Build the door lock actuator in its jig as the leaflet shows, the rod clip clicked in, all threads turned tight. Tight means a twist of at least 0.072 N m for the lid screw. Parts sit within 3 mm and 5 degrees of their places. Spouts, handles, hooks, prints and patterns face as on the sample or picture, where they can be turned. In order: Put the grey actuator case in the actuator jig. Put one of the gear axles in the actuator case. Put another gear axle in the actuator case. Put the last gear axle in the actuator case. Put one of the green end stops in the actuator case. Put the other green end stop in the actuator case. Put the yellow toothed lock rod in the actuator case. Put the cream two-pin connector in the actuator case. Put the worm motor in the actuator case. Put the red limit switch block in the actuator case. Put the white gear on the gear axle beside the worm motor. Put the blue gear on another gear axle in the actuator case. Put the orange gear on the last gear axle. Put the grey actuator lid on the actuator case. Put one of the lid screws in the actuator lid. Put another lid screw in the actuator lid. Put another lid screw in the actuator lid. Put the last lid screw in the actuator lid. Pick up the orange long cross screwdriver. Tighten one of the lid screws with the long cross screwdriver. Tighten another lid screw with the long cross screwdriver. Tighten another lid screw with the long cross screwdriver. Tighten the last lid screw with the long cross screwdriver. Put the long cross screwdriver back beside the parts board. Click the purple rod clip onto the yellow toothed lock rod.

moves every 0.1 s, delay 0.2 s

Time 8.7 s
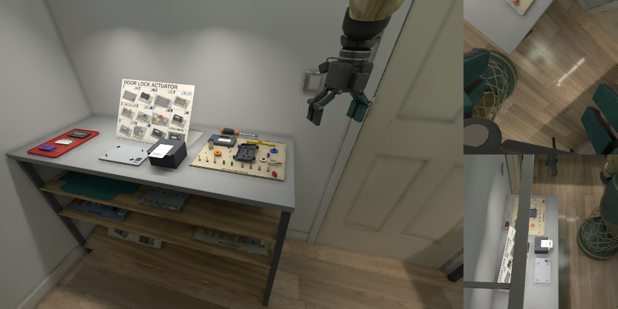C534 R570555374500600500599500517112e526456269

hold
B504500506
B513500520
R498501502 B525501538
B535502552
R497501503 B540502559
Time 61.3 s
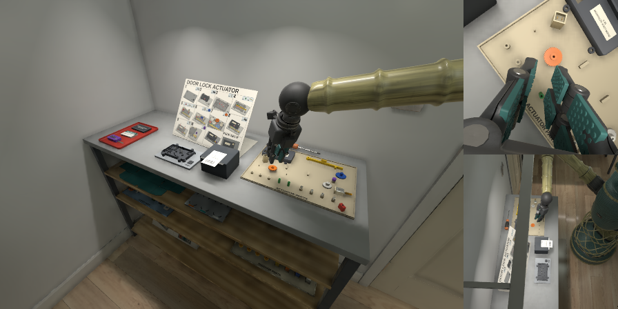C534 R540596389494595531599501517021e640512310

R501518499
R500508499
hold
hold
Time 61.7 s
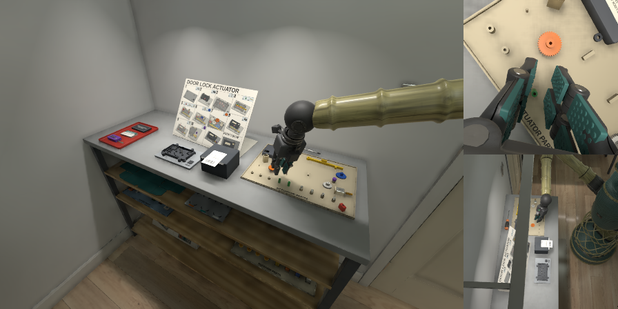C534 R543606388494595531598500518021e645517309

hold
hold
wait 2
R499499500
hold
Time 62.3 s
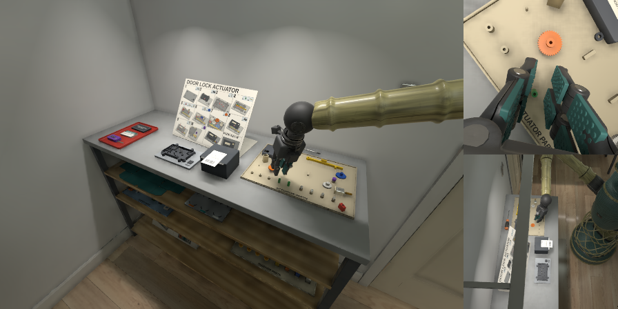C534 R543607388495595530598500517021e644517310

R499500500
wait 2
R500508500
R500515500
R499516500
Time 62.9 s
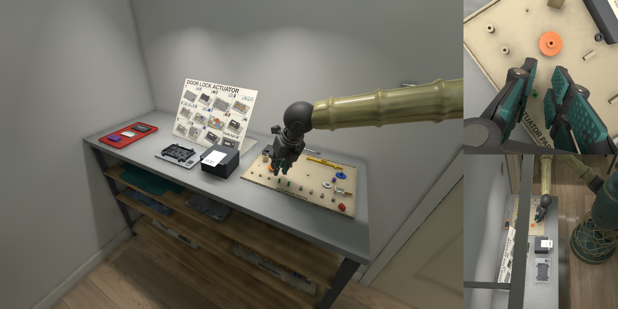C534 R543607388495595530598500517021e644517310

R499512500
R500507499
R500502500500500500479
R500500500
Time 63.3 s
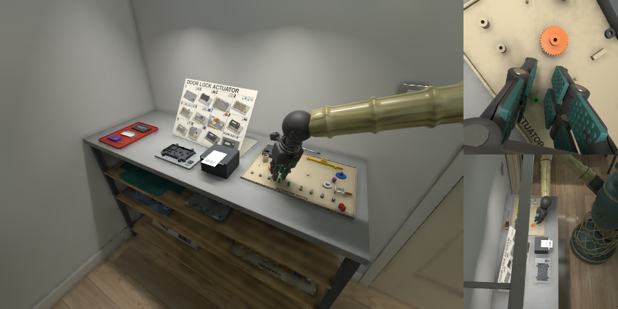C534 R543613388495595530598500517021e643518312

hold
hold
hold
R499496500
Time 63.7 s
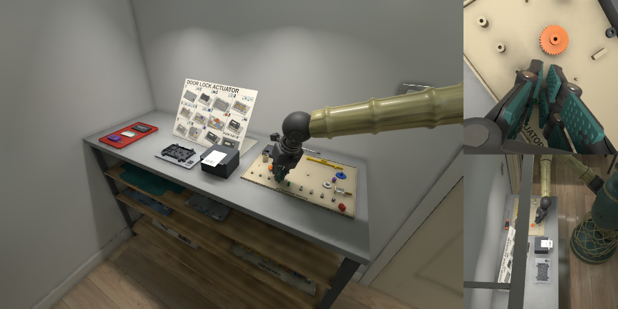C534 R543613388495595530598500517008e643518312

R499491500e502500498
R500484500e503499495
R499477500e502495493
R496463501e499489491
R490452503e493483493
